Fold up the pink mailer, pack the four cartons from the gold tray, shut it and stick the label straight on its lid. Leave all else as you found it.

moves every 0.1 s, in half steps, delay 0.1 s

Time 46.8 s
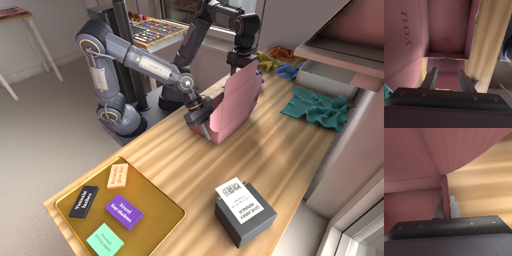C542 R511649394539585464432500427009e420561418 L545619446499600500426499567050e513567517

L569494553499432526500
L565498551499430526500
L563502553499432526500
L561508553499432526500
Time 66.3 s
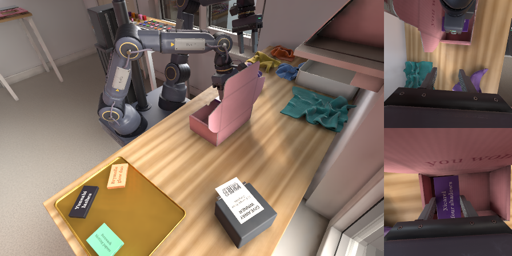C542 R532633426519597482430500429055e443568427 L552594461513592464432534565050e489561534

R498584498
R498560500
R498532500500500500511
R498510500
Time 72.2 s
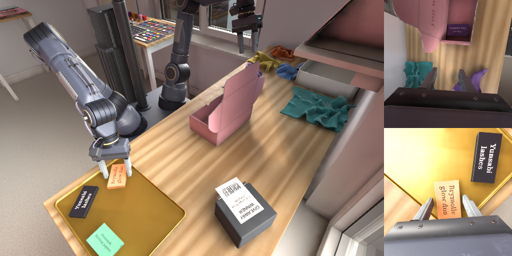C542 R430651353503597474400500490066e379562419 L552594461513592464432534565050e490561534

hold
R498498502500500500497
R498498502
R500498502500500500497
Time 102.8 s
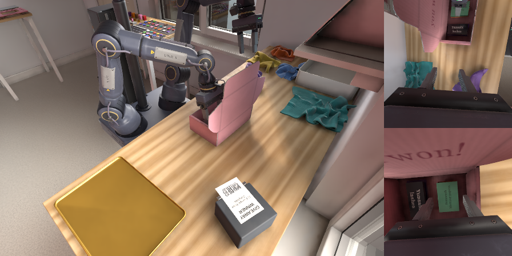C542 R515634410519597482430500428069e428562421 L552594461513592464432534565050e489561534

R463434484501484492500
R456444475500466482500
R458448478501448472500
R456446477501438468500
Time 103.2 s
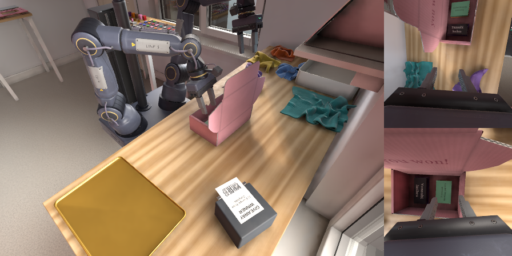C542 R508621406534593489450508414035e409559417 L552594461512592464432534565050e490561534

R458448478499436468500 L494496495500500498460
R458446478499436468500 L477484467497498492460
R458446476499436468500 L456470437494496483460
R467448470501438468500 L448462422492496477500
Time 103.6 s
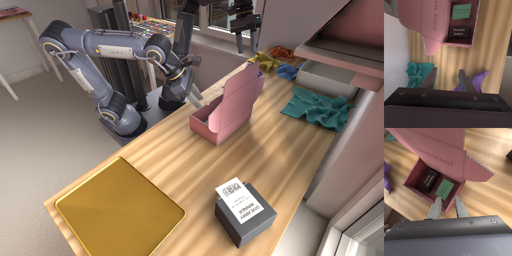C542 R500612402554584507490515402030e394560415 L549592457517591463433538564050e489561534

R478452461499436468500 L446462420491496475500
R499458452499436468500 L446462418490496477461
R516468443500434466500 L446462418490496477500
R528476443500436466500 L450464418490496477500
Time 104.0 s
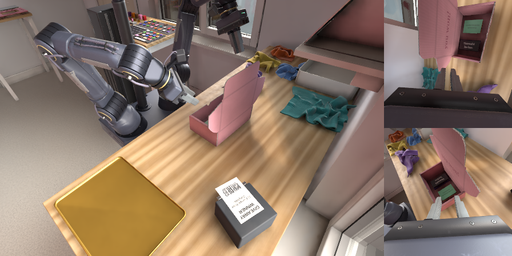C542 R498601391562568538544510411030e395561410 L536583437535584458440555558010e493561531

R530480443499440468500 L456466419490496479500
R534482445500458478500 L475472415493496485500
R537488450501476488500 L498480407497498492500
R542504478501490494500 L520490404e551512399
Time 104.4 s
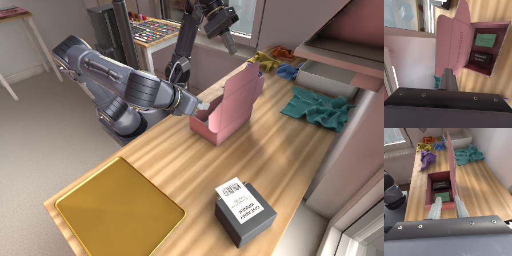C542 R505598379558558558570501429030e412568397 L531577418545577455445564554000e501561517

R542520506 L531494415e542516406
R526516517 L523498450e524512442
R509506509 L506498483
hold
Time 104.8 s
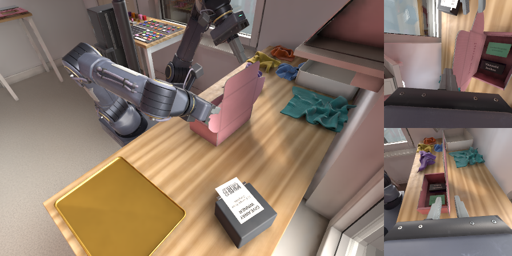C542 R511601380557557559571500430030e416569395 L535577406545577455445564554000e506564504

hold
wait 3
R500498504
hold
hold
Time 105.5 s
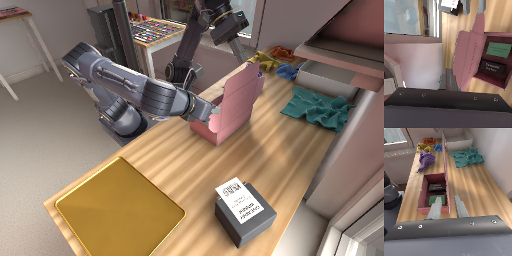C542 R511601380558557559571500430030e416569395 L535577406545577455445564554000e506564504

hold
R518518522 L512502477
R538538540 L527510455
R547548549498498500500 L529528457
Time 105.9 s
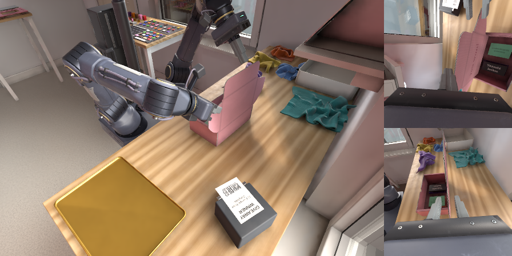C542 R515605384557557559571500430030e418569396 L538578402545577455445564554000e508565499

R543542547498498500470e525502509 L519536476
R525524531e519500508 L502532496498500498500
R509508511 L493520507
L491508509
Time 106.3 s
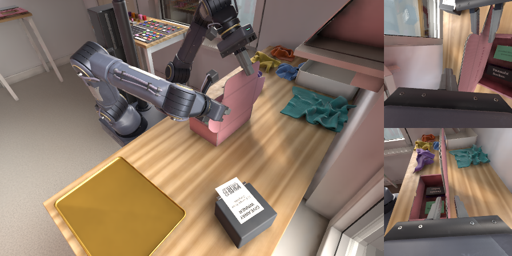C542 R521611390557558559572500431022e421569397 L540584399546577455445564554000e509566498

L493502507
L478502522
L458506540
L451518547
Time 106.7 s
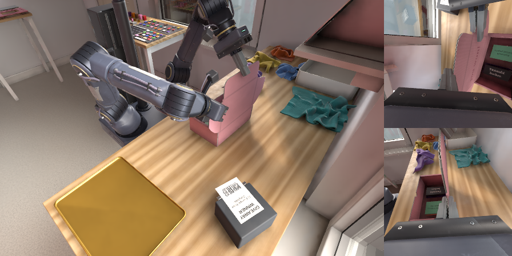C542 R521611390557558559572500431003e421569397 L536586403546576455446565553000e507564505

L455536544
L464554534
L477564524
L491570511
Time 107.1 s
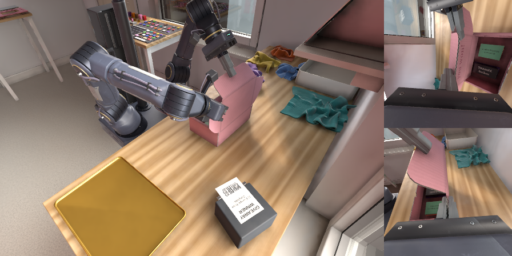C542 R521611390557558559572500431002e421569397 L528594410546576454446565553000e503562515

L504568498
L513558487
L518544484
L513526487
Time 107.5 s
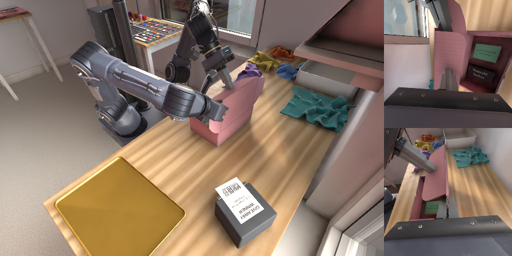C542 R521611390557558558572500430002e421569397 L530605409546576455446565554000e504562514

hold
hold
hold
L491484511
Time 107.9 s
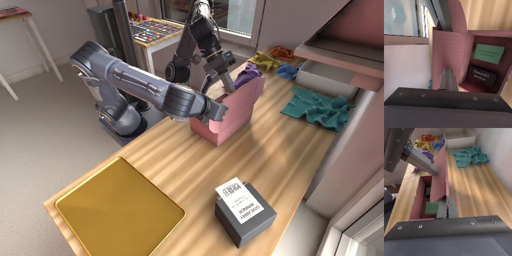C542 R521611390557558558571500430002e421569397 L530606408546576454446565553000e504563513

R498498504500500500520 L480458522
L480430522
L492416519500500502530
L527442535502500504500
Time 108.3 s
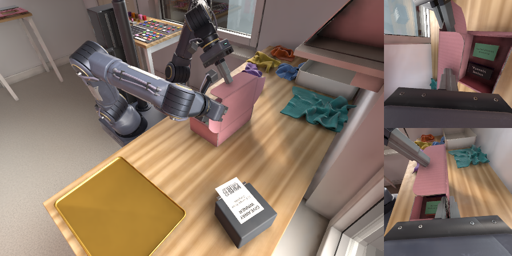C542 R521611390557557558571500430021e421569397 L527594412546577455445564554000e502562516

R496498500498500502500 L560482559505500511500
R485498486489500513500 L579502573509504527500
R471496473477500524500 L583504575514508542500
R465496466471500529500 L585510567517508550500
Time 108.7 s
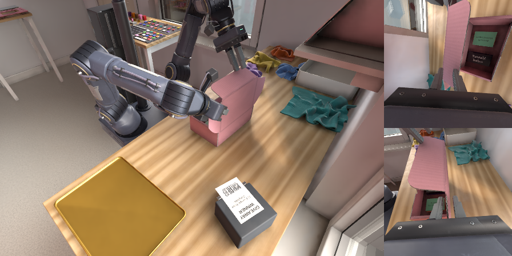C542 R518611387552567553571500430022e422569399 L542592426529586459436550559030e502562522

R463498466469500529500 L587520557517508552500
R463498466469500529500 L590532546517508552500e595544441
R465500468471498529500 L587546535517510552500
R476516479471500529500 L557570514516508544500
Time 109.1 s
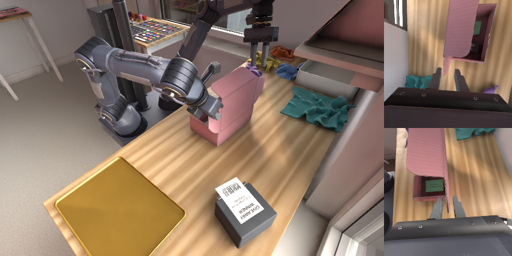C542 R511610381538584538571500430022e423568401 L558597435497595468428520566030e514567514

R489530491471500527500 L524586497513506533500
R494522499482500518500 L499574490506502519500
R496508500493500507478 L491552491503500506470
L489526493
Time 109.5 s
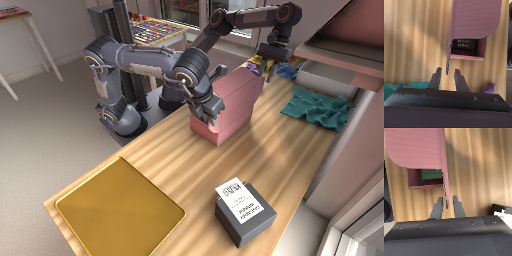C542 R509615379524594524571500430022e428568404 L563613434475594475428500570030e527577506

hold
hold
hold
hold
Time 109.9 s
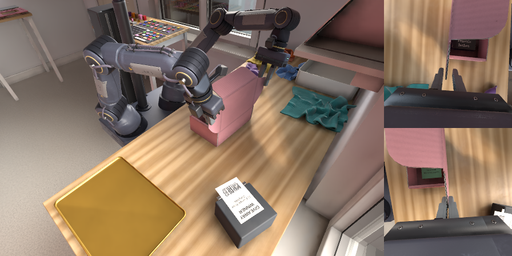C542 R509615379524594524571500430002e428568404 L563615434476594476428500570006e527577506

hold
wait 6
L496496500
hold
hold
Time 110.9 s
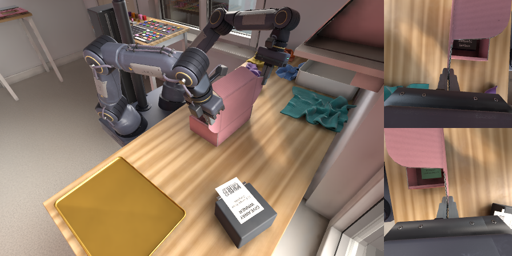C542 R509615378524594524571500430002e428568404 L563615434476594476428500570002e527577506

hold
R493500511500522500500 L489498507498478500500
R486500521500548500500 L481498512498452500500
R481500530500568500500 L468498517500432500500
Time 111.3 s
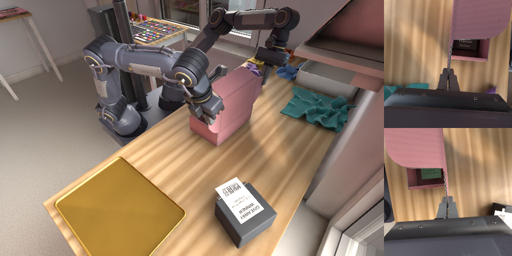C542 R509615379526594522564500423002e424565407 L562615435479594473421500562002e523573511

R485500533500576500500 L464498514500424500500
R488498537500582500500 L461498510500418500500
R492500539500582500500 L459498504500418500500
R498500540500580500500 L460498500500420500500
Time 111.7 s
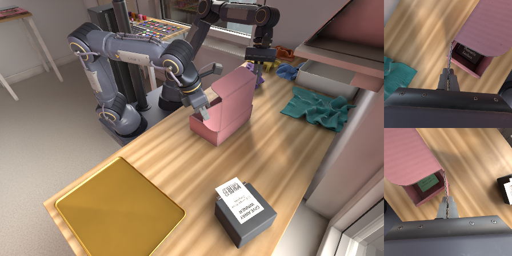C542 R505615386534594504513500401002e413560416 L555615437497594466401500511002e509565521

R502500540498580498500 L458498498498420498500
R506504543497580494500e493490548 L458502494492418495500
R506506541493576487500 L459504492487424493500
R504512541488570479500 L458510494479430488500
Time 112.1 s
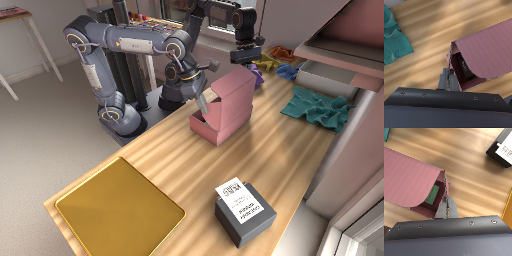C542 R506615394534592482456499410002e410558425 L547615437519592467411502454002e499562526

R500520538483560470500 L460516498470440483500
R492528535476544461500 L465524504462456474500
R487534529470528459500 L471530511459474468500
R486534521468512462500 L478530514461488468500
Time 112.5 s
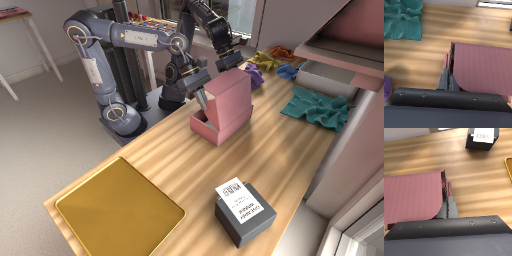C542 R506620401543578455425502433002e403556433 L540620437547578459436498424002e488562536

R486532515471504469500 L484528514469496471500
R487528511476500475500 L487524509476500475500e464500514
R491516507486500484500 L489514505485500486500
R496506504 L494502501494500495500
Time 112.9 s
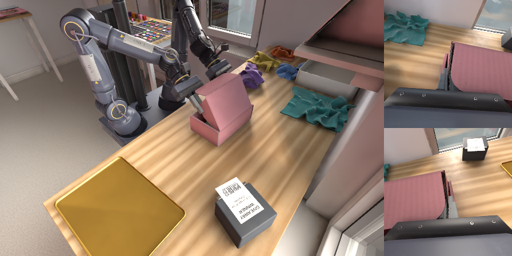C542 R504625404555559441425506435002e401556437 L537625439561558446437494423002e481562540

L498498498
hold
hold
L498498500500500500514
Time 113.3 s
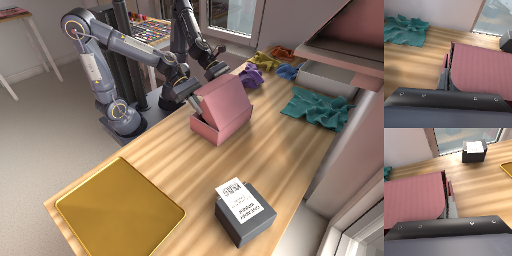C542 R503626405557556440425506435002e401556438 L537626439562556445437494423002e480562540

hold
hold
hold
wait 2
L496496504
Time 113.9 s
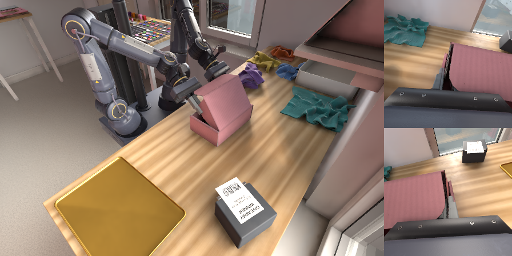C542 R503626405557556440425506435002e401556438 L537626439562556445437494423016e481562540

L482484514
L471474525
L467470529
L477472532502502500500
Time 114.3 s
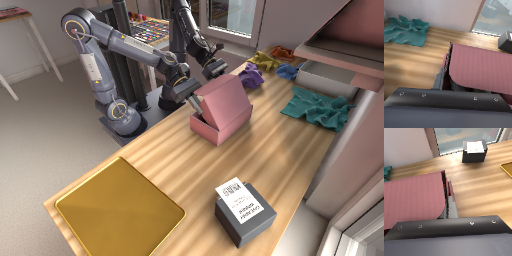C542 R503626405557556440425506434002e401556438 L533622443562556445437494423016e474564546

L506476541506508501500
L533476546512516499538
L540470538520528500500e529526545
L533464530528540499500e560528542
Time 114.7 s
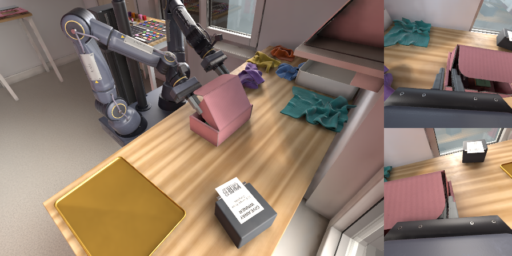C542 R503626405557556440425506434002e401556438 L534618450559558444433497426016e470568553

L522454516534548500500e568518521
L514440503540554500500e562500488
L501432488542558498500e555480457
L488436477542558498500
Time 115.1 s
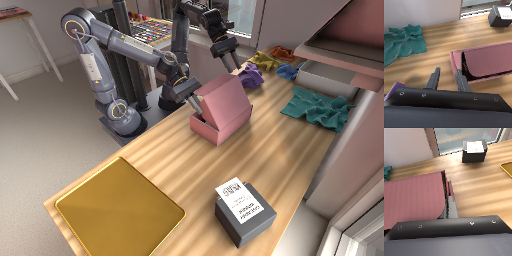C542 R503626405557556440425506434002e401556438 L540606453536574443410512458050e485570555

L476450463542560498500
L465470450542560498500
L460486442540558498500
L456494439540558500500
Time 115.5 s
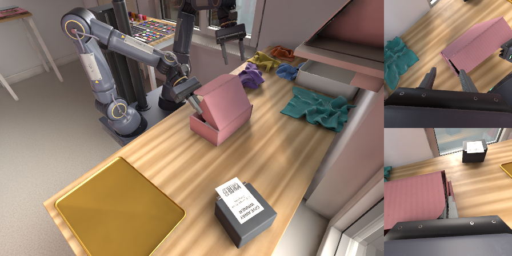C542 R503626405557556440425506435002e401556438 L536598447517588455402519499054e491564541

L454498439542558500500
L452500439542558500500
L452502439542558498500
L456506441540558500500
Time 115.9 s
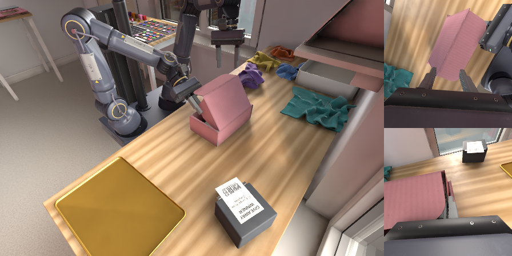C542 R503626405557556440425506434002e401556438 L525597432502599483414510549054e495559508

L463524452530542499500
L477546471512520499500
L487550489502504500500
L494540497
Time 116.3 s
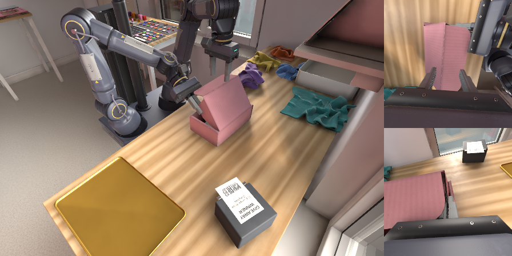C542 R503626405557556440425506434002e401556438 L519604423500600500429500570054e495561496

L498522500
L500508502
hold
hold
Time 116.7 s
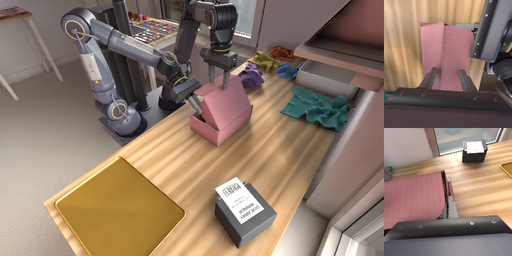C542 R503626405557556440425506434002e401556438 L519608423500600500428500570054e495561497

R500500500500500500514 L498508502498500498500
R498498502 L498516502496500498500
R487488513 L498512502
R475476526
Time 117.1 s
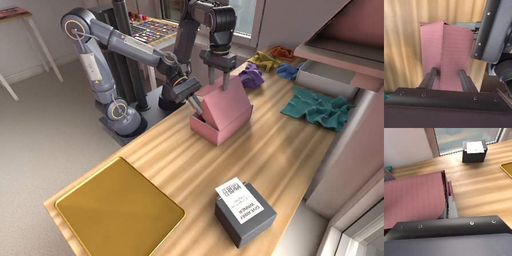C542 R502625405557556440425506435012e400556438 L519610423501600498428502570054e495560498

R468468535
R467468529
R458472496500498500500
R454478457500492502484 L496502502500500498500
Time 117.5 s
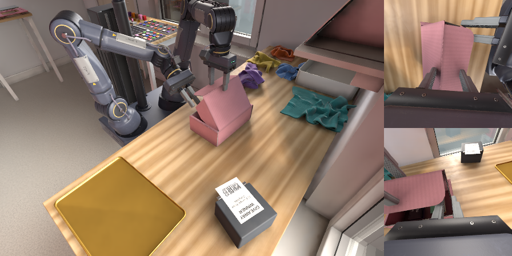C542 R497620410557556440425506434016e393557433 L518610423501600498428502570054e495560499

R475486433499470510500 L494510503498500496500
R501494432498448518500 L491516505496500496500
R518500448498448516500 L493516507494500495500
R526500466499460512500 L495512508494500495500
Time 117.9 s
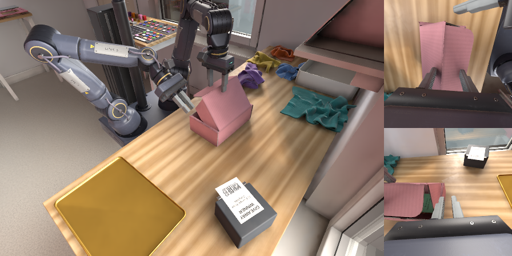C542 R494618396566562459447500415006e379563413 L517613424504600496428506570054e495560502

R529502477497466510500 L495510508494500495500
R526502479497468510500 L495510508494500495500
R527500477497468510500 L493510507494500495500
R528498479497470510500 L493510507496500496500
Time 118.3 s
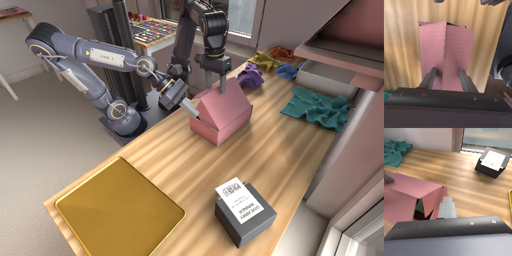C542 R499619391569566472466496406000e382562417 L517614425507599492429510569054e494559505

R528500479497470508500 L495508506496500496500
R530502481499470508500 L495510506496500496500
R530504483499470508500 L495510506494500495500
R541506492499460512500 L493512507495500493500
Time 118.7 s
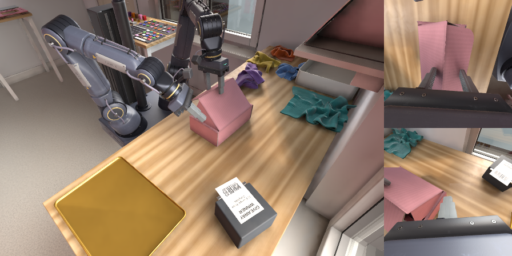C542 R505619386569571486486494401000e393558423 L516617426511599489429515569054e493559508

R560508502498444518500 L491516507493500491500
R575512518498432520500 L493514505493500493500
R577516534498428520500
R572516542498428520500
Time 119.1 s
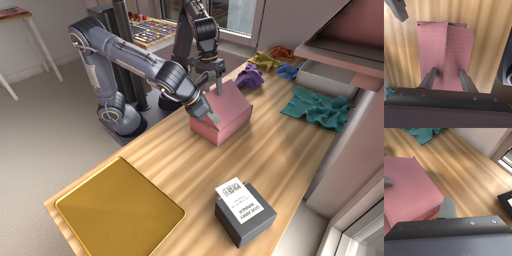C542 R521622389557580516535494407000e421561419 L515619427516597484430522568054e493559513

R570516543498428520500 L498500502
R568524543498440518500
R560536542499466510500
R548548541500484504500
